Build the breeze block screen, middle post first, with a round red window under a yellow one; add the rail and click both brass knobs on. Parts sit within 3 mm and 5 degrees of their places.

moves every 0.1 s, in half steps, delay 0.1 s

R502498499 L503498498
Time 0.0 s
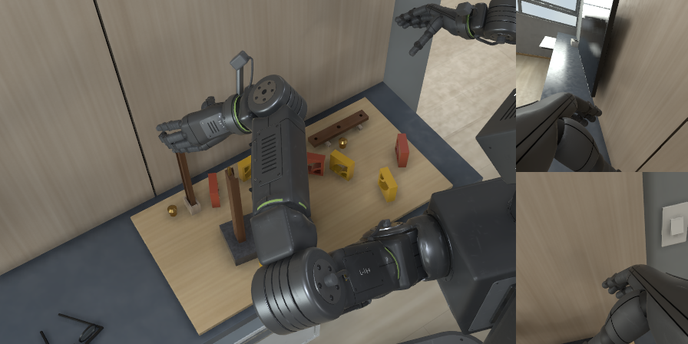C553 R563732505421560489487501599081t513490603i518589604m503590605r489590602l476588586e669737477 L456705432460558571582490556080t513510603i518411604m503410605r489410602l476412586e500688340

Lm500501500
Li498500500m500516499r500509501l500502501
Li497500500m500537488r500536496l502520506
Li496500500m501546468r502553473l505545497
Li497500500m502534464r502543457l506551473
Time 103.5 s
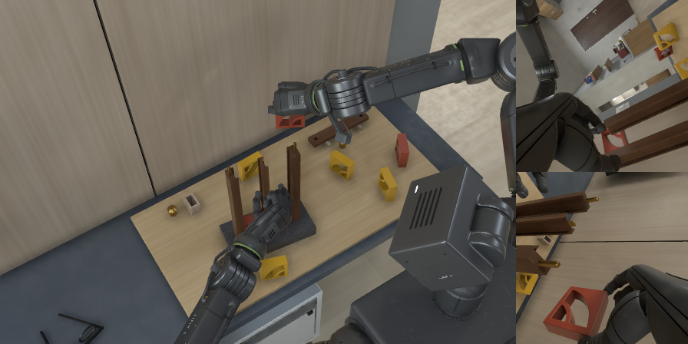C553 R500740468497574567400500494037t513505604i513572606m505538553r492535548l482534544e598696446 L489764431486504599404526486020t512484605i512437606m505464562r491466555l482467550e442773317

R434446409500464500500e456482483
R427480402500462500500e443494489
R425504399500462500500e437502491
R433522412498468501500e441508493
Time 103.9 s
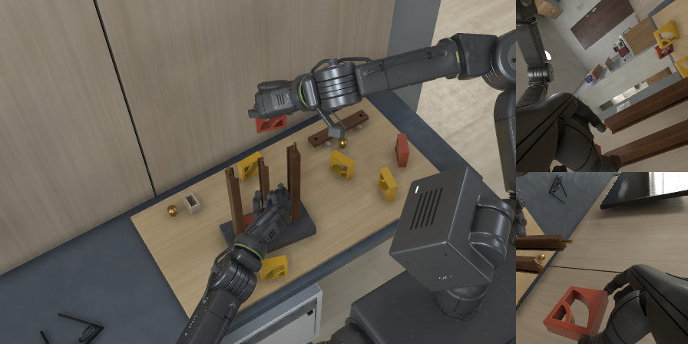C553 R491729456486574565402501478037t513505604i513572606m505538553r492535548l482534544e592692443 L489764431486503599405526486020t512484605i512437606m505464562r491466555l482467550e442774317

R450534430498478501500
R468532454
R486522475
hold
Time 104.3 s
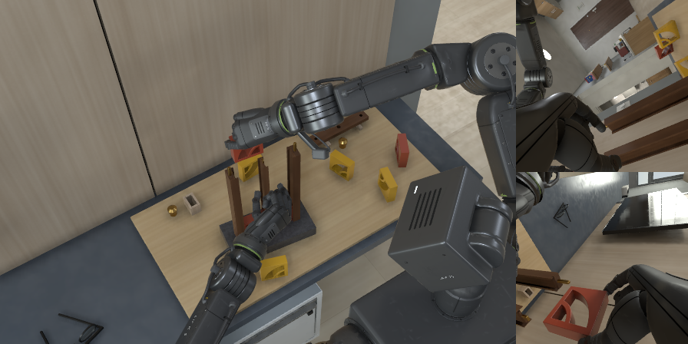C553 R478734441475575561408501461037t513505604i513572606m505538553r492535548l482534544e583693441 L489764431486503599405526486020t512484605i512437606m505464562r491466555l482467550e442774317

hold
hold
hold
R506500501499500503500t502519499r500501499l500501499 L495494518
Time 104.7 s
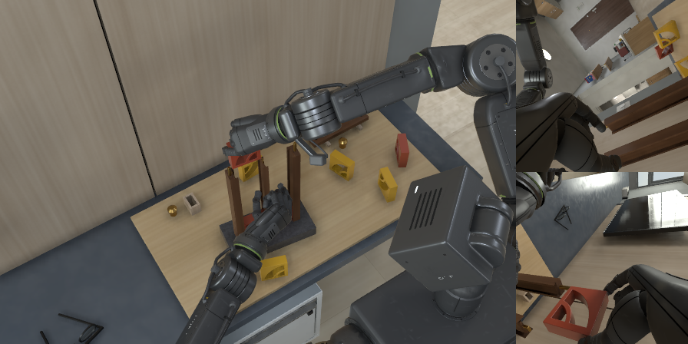C553 R478735440475575561408501461037t513505604i513572606m505538553r492535548l482534544e582693441 L489764431486503599405526486020t512484605i512437606m505464562r491466555l482467550e442774317

R507504503 L489488534
R507512503 L484484549
R506520501 L484484549
R504526499 L484486537
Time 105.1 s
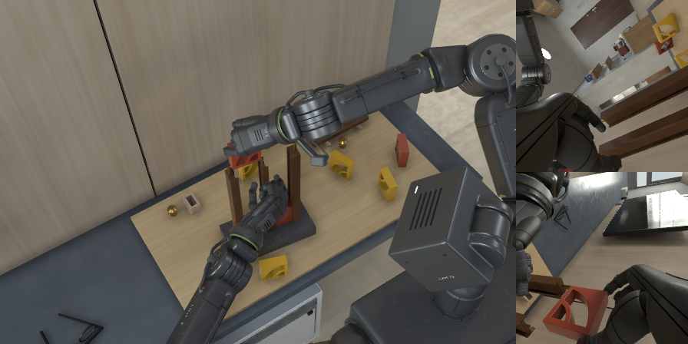C553 R478736440474575561408499461037t514505605i513572606m505538553r492536547l482535543e582693442 L487762437486503599405526486020t512484605i512437606m505464562r491466555l482467550e441772322

R503526498 L488490522
R504520499 L494494509
R507514500
R507512500 L502498499
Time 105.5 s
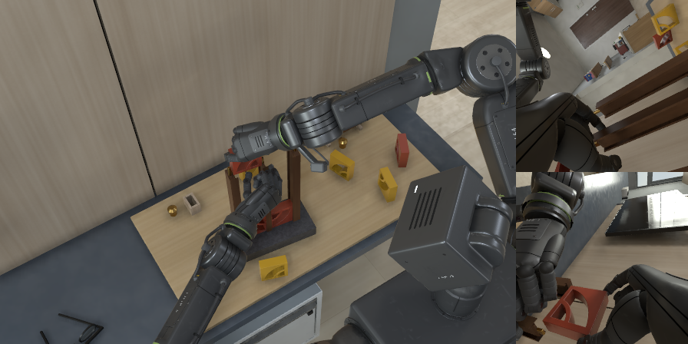C553 R478740440474575561408499461037t514505605i513572606m505538553r492536547l482535543e582695443 L485761441486503599405526486020t512484605i512437606m505464562r491466555l482467550e439769326

R506518501
R504526499
R502530499t500519498r499501500
R503522498e495506503
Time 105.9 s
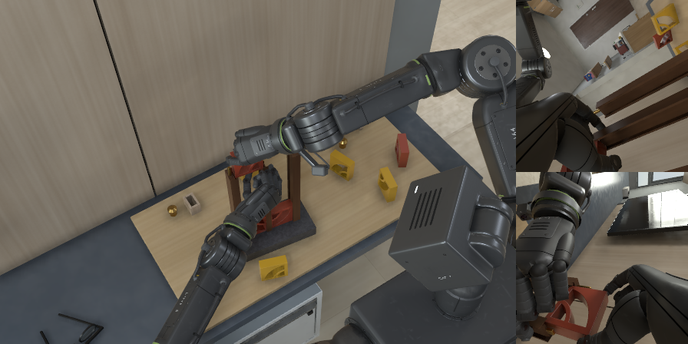C553 R479744441474575561408500461037t514505605i513572606m505538553r492536547l482535543e582696444 L484761441486503599405526486020t512484605i512437606m505464562r491466555l482467550e439769326

hold
R503502498
hold
hold
hold
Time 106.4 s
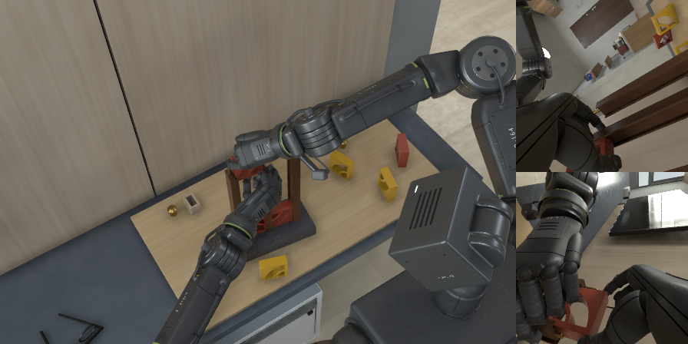C553 R479747440474575561408499461037t513505605i513572605m505538553r491536547l482535543e581697444 L484761441486503599405526486020t513484605i512437606m505464562r491466555l482467550e439769326

hold
hold
L504498499
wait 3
Rt500515499i500486499 Lt500501500
Rt500505500i500495500
Rt500499500i500501500
Rt500499500
Rt500498500i500502500
Rt500498500i500502500
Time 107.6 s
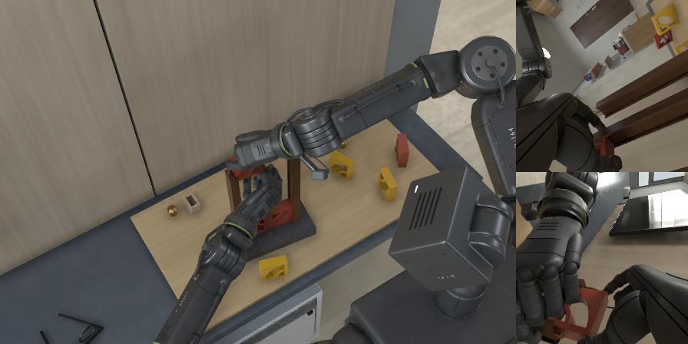C553 R479747440474575561408499461040t513503605i513574605m505538553r491536547l482535543e581697444 L485761441486503599405526486021t513484605i512437606m505464562r491466555l482467550e439769326

Rt500495500i500506500m500500501r500499501l500500501
Rt500494500i500507500m500499505r500500503 Lt499499500
Rm500498506r500499504l500499503
Rm500499506l501498505
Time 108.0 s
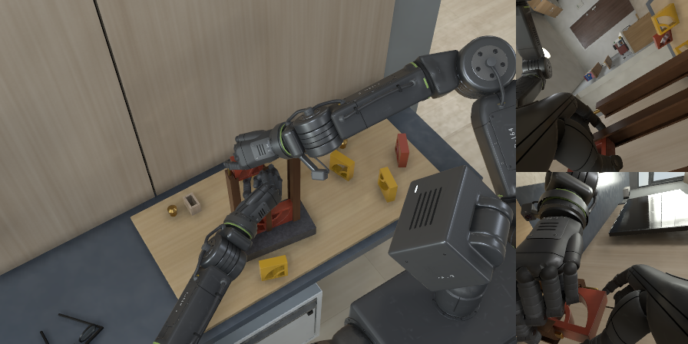C553 R479747440474575561408499461048t513498605i513580606m505537554r491536548l481535543e581697444 L485761441486503599405526486021t513484605i512437606m505464562r491466555l482467550e439769326

Ri500501500m500500505r500498504
Rr500499504l500500503
R504492499r500499503l500500501 L503504498t498500500
R507468496498502501500l500500501 L503530498496502501500
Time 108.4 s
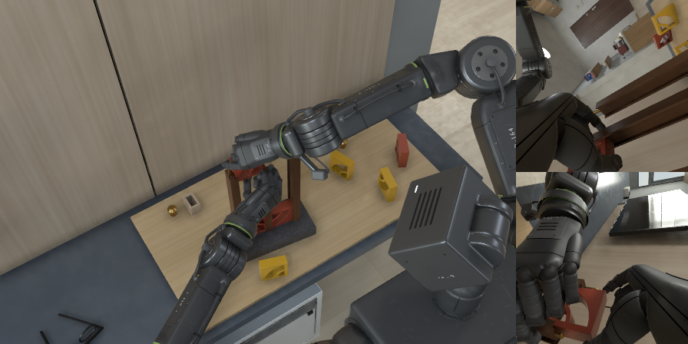C553 R479747440474575561408499461051t513496604i513583605m505536561r491534553l482533548e581697444 L485761441486503599405526486020t513484605i512437606m505464562r491466555l482467550e439769326

R516442495497504499500r500500501 L503560501490504499500
R535442506488514496500l501500501 L503586501487504499500
R556456521480524491500 L502600499484504498500
R573480536472532490500e553490504 L503610498484502498500t499500499
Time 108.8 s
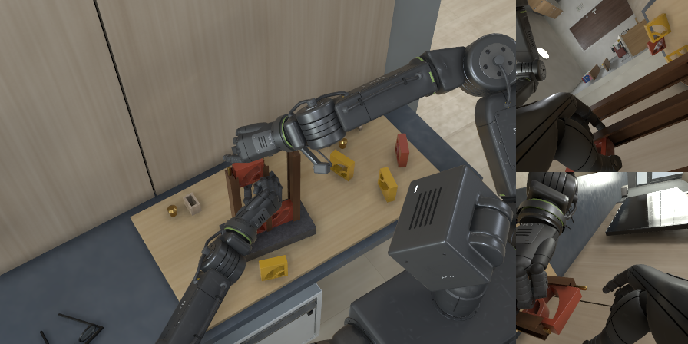C553 R481740440476576560407499464051t513496605i513583605m505536562r491534555l482533549e584694443 L485769441488507599404526486021t512484605i512437606m505464562r491466555l482467550e440770326

R581490543470536491500 L505610497484502498500
R583498546468538492500 L509604492487498499500
R584500545468538492500 L511592488491496501500t499500500
R584500545467538493500 L512570485496494501500
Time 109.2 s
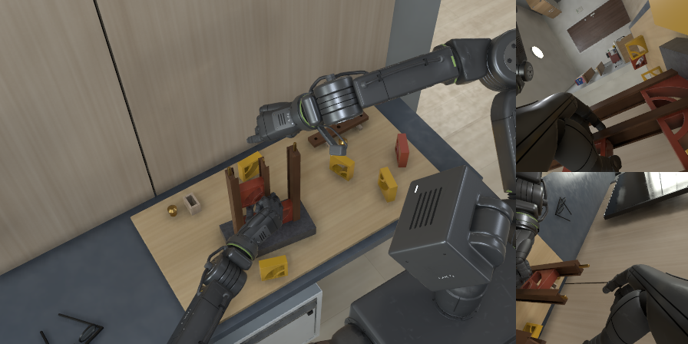C553 R492738446489585551402499480051t513496605i513583605m505536562r491534555l482533550e593693444 L485785441489515598405526485021t512484604i512437606m505464562r491466555l482467550e442775325

R584500545466538496500e563514509 L511548481
R583500546466538499500e565516508 L513522472
R583502546467538500500e566518507 L516502463
R583506546467538500500e566524507 L522484453
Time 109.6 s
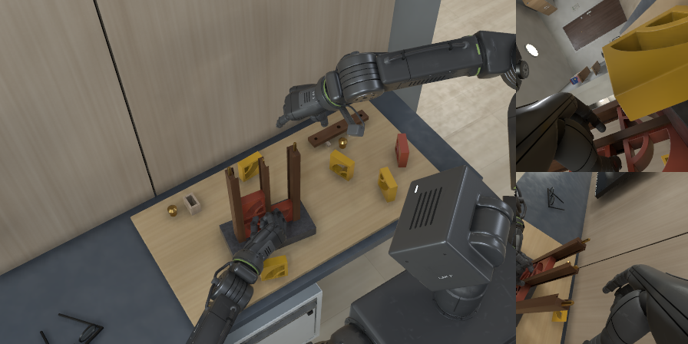C553 R506738453501594535400501502051t513496605i513583605m505536562r491534555l482533550e604696446 L486797438486517598405526482021t512484604i512437606m505464562r491466555l482467550e446781322

R582510545468538502500e566528507 L524478449t500499500
R582516545467538505500e567532504 L519480459t501500500
R579520544469538508500
R579528544470538510500
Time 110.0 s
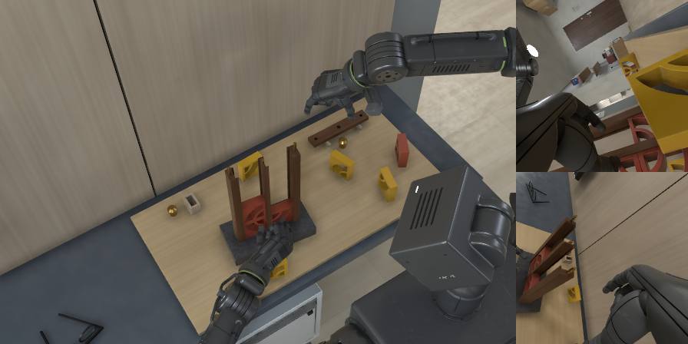C553 R521740461506599513403502526051t513496605i513583605m505536562r491534555l482533550e616700447 L490795430486518597405526482021t512484604i512437606m505464562r491466555l482467550e447781315

R576532544470538510500
R575538542472538511500
R572542541473538513500
R571548540475540516500
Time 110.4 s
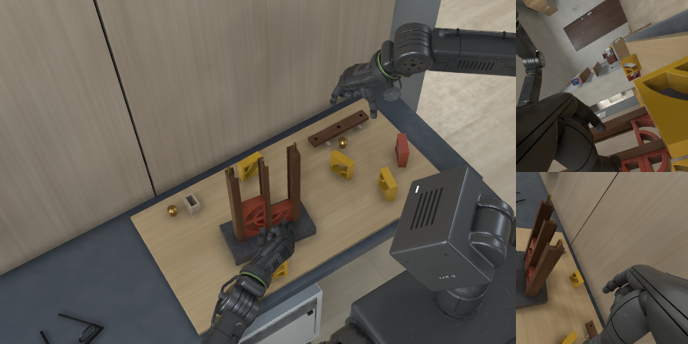C553 R532744467501600496410503544051t513496605i513583605m505536562r491534555l482533550e628708447 L490794429486518597405526482021t512484604i512437606m505464562r491466555l482467550e447781314

R570554538476540518500e568554484
R569560536477540520500e568556480
R567564537478540521500e565552475
R566566536481540522500e561556472
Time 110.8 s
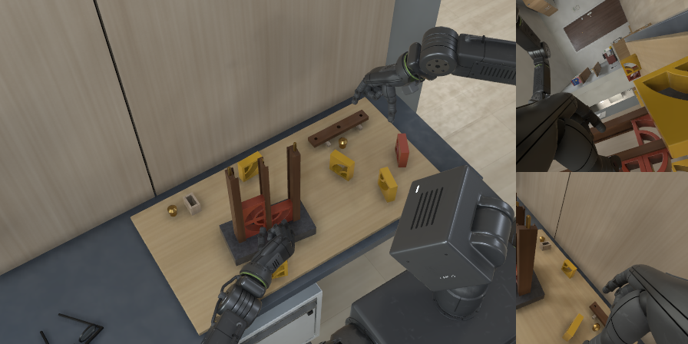C553 R545754475487597481424502565051t513496605i513583605m505536562r491534555l482533550e640717444 L490794429486518597405526482021t512484604i512437606m505464562r491466555l482467550e447781314

R566568536481540522500
R567568533482538524500
R567570533485540524500
R567570533486540526500
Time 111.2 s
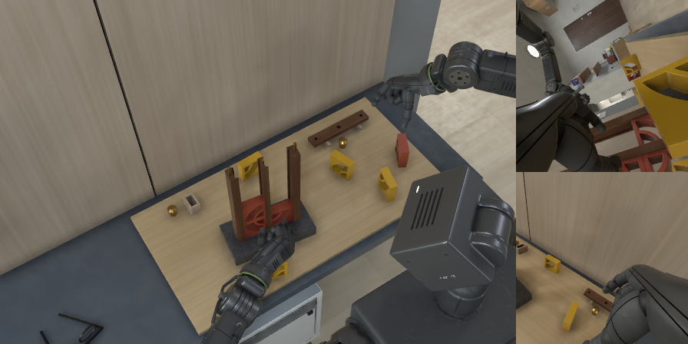C553 R554764480471593475438502579051t513496605i513583605m505536562r491534555l482533550e651727439 L490794429486518597405526482021t512484604i512437606m505464562r491466555l482467550e447781314

R565568534489540527500
R567570533489540527500
R567570533491540527500
R566570531492540529500
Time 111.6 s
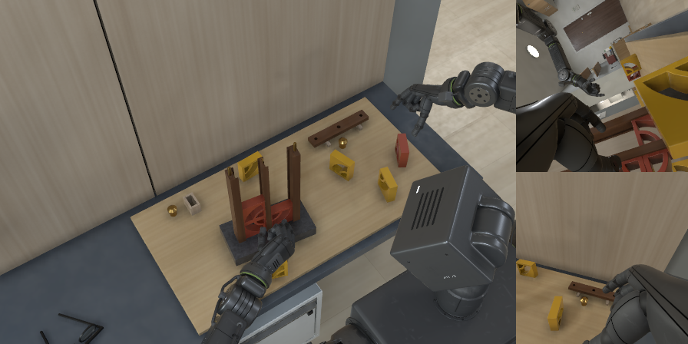C553 R565775486452585477458501591051t513496605i513583605m505536562r491534555l482533550e659737432 L490794429486518597405526482021t512484604i512437606m505464562r491466555l482467550e447781314

R566570531495540529500
R566570531495540529500
R562570529497540528500
R541568523498532523500
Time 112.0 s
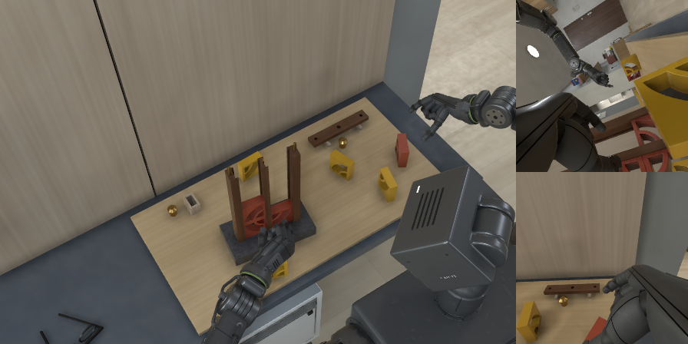C553 R576789493432573488483500598051t513496605i513583605m505536562r491534555l482533550e664743425 L490794429486518597405526482021t512484604i512437606m505464562r491466555l482467550e447781314

R517564515500522514500
R502548506500510507500
hold
R499508498
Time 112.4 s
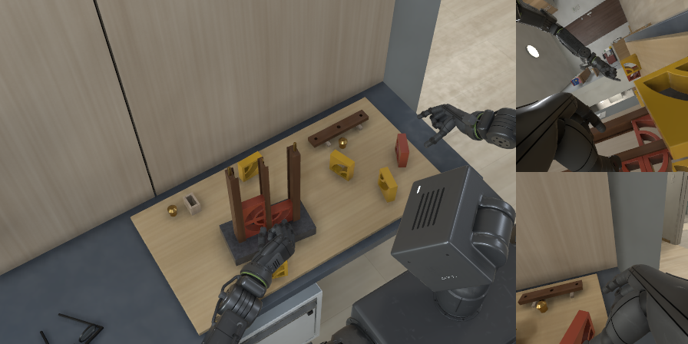C553 R581798497424565498497500600051t513496605i513583605m505536562r491534555l482533550e664743426 L490794429486518597405526482021t512484604i512437606m505464562r491466555l482467550e447781314

hold
hold
hold
hold
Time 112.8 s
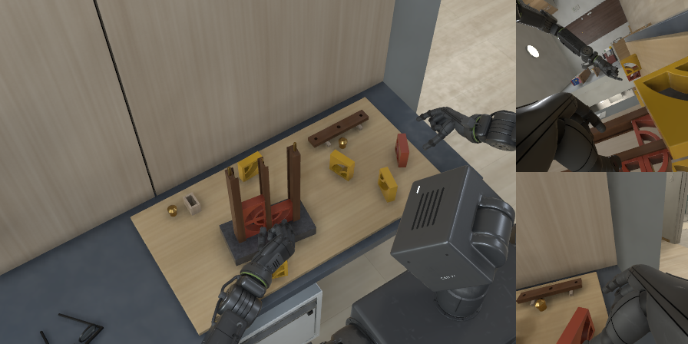C553 R581801497424565498498500600051t513496605i513583605m505536562r491534555l482533550e663743426 L490794429486518597405526482021t512484604i512437606m505464562r491466555l482467550e447781314

hold
L498500497
R498498497
hold
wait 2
